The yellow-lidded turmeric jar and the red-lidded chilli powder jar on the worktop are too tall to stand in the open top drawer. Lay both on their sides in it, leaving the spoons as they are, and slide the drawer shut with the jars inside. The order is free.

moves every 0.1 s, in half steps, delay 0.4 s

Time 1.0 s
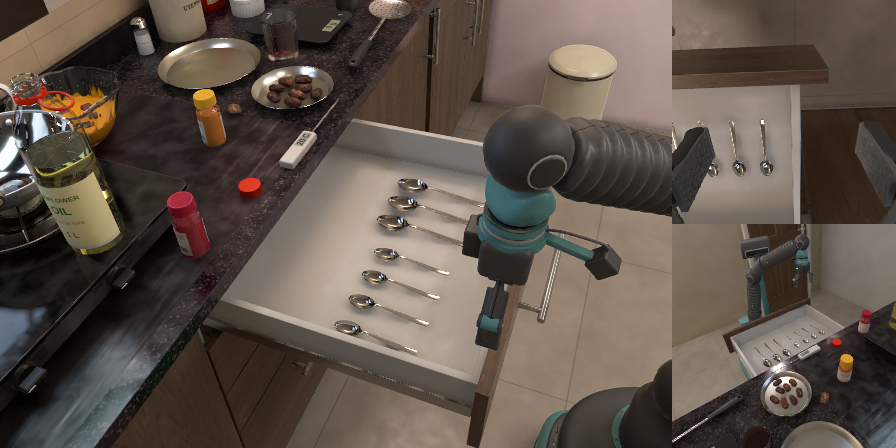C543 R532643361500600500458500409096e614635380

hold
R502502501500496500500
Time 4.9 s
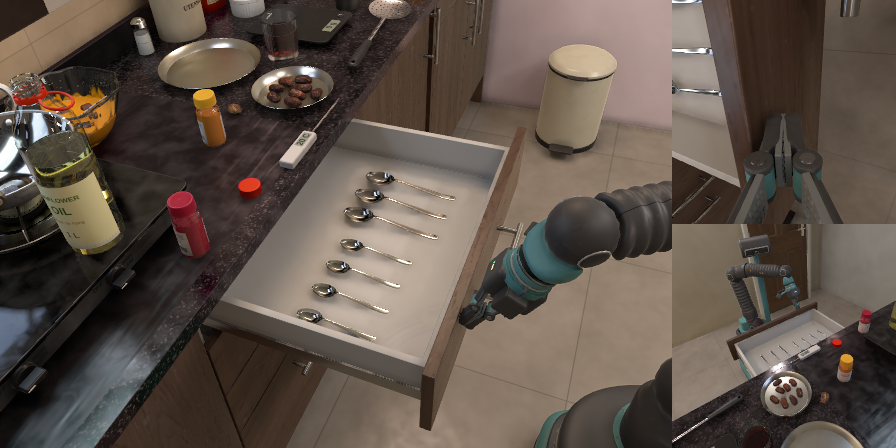C543 R529675384458588520580547463000e650633388

R496500502
hold
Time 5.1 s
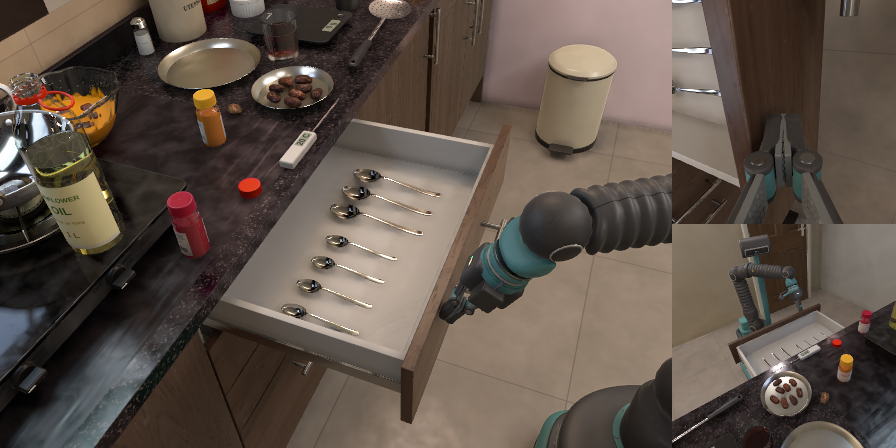C543 R523675386458588520580547463000e644632386

hold
R503496500
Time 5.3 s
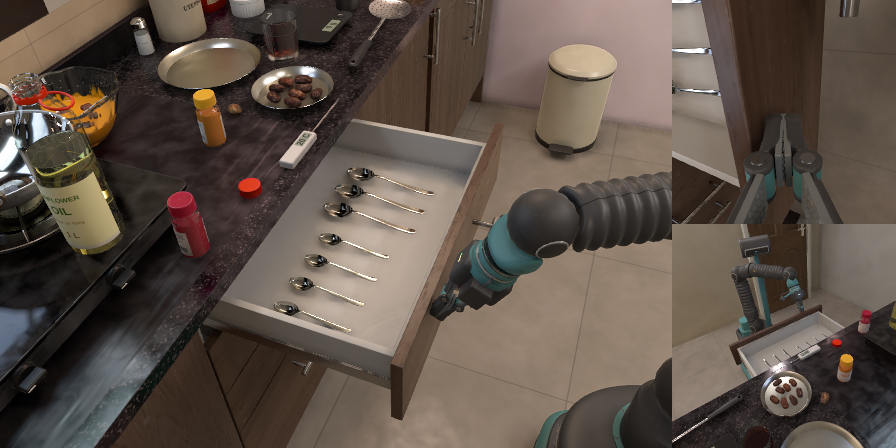C543 R521675387457588520580547463000e641632385

R504490498502498501500
R507480497505492503500
R506470495508488503500
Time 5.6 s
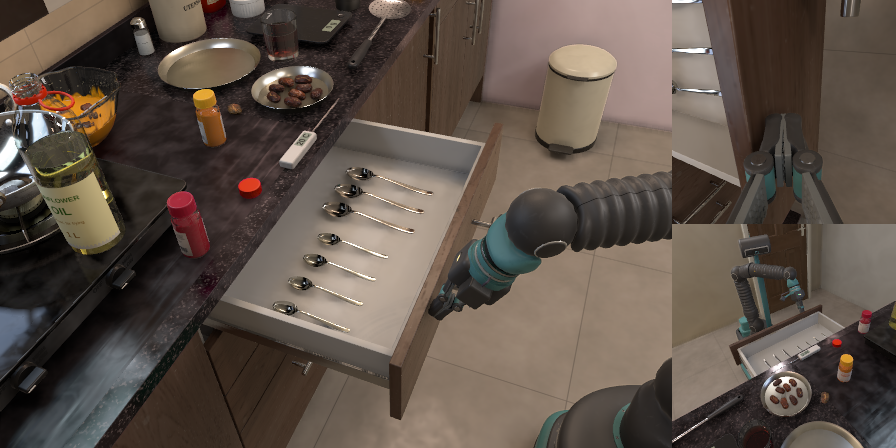C543 R520675387457588520580547463000e641632385

R503456495512484504500
R497448498515480506500
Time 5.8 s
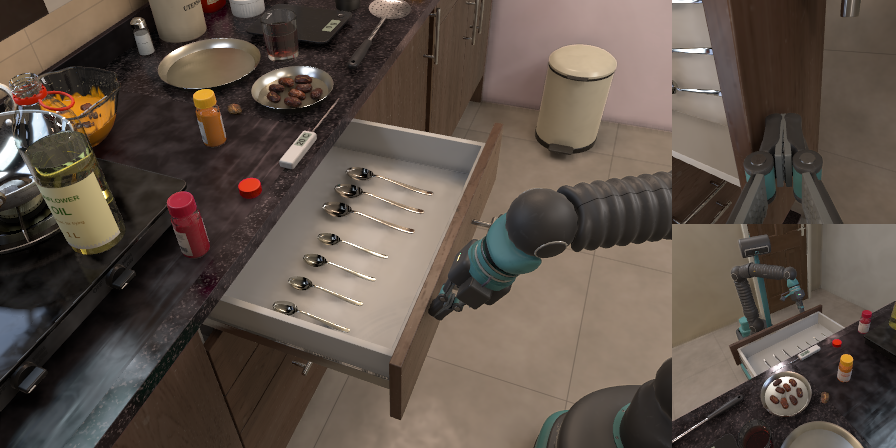C543 R521675387457588520580547463000e641632385

R487444501520476507500
R475444504521472508500
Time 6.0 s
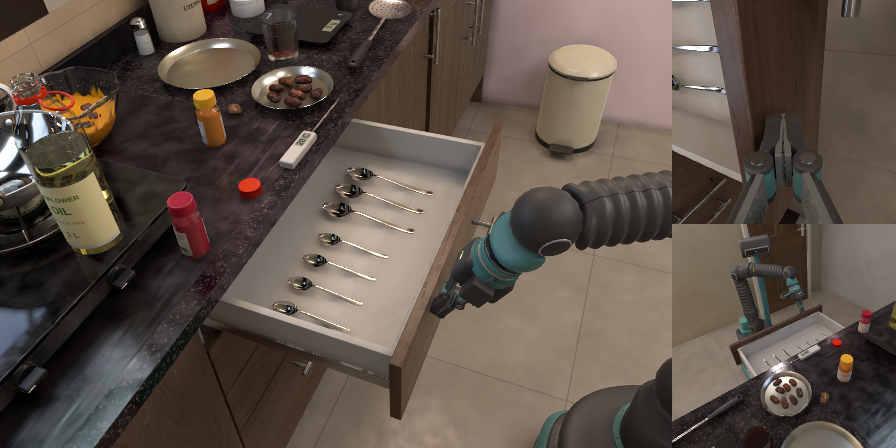C543 R521673387456587520581548466000e642632385

R462448505524472507500
R455452508524474507500
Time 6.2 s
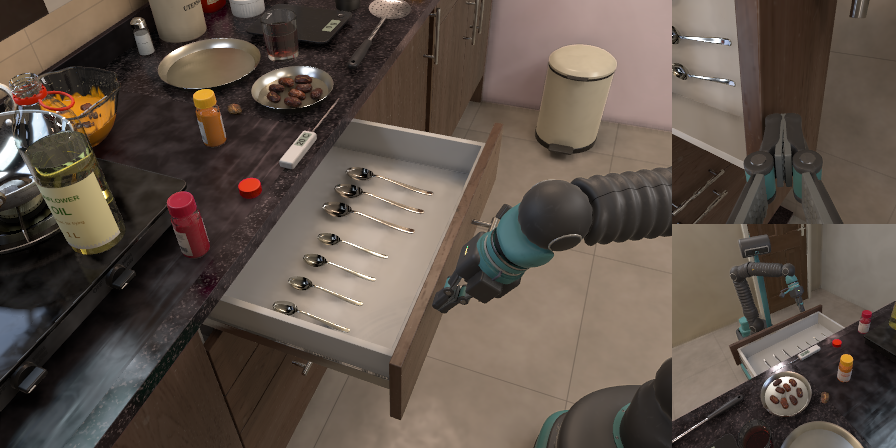C543 R521669386454586521582551473000e643632386

R447458509526474509500
R445462512526474509540
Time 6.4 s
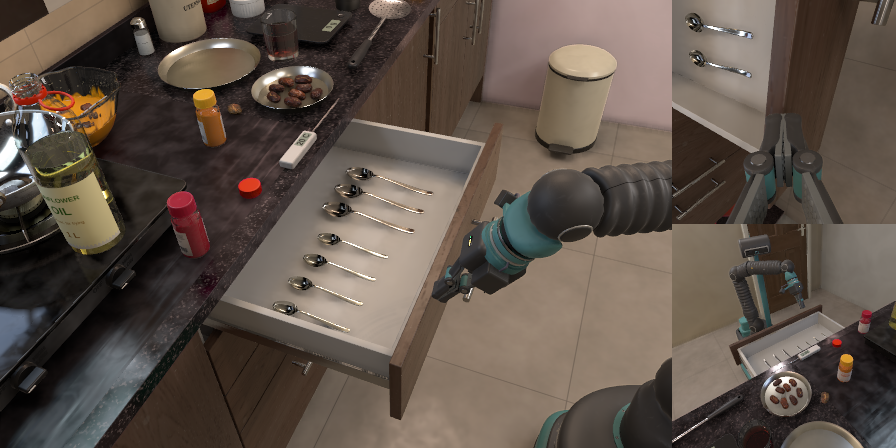C543 R520663387450583523582554483000e644632386

R443466511527474507540
R439470513527474507540
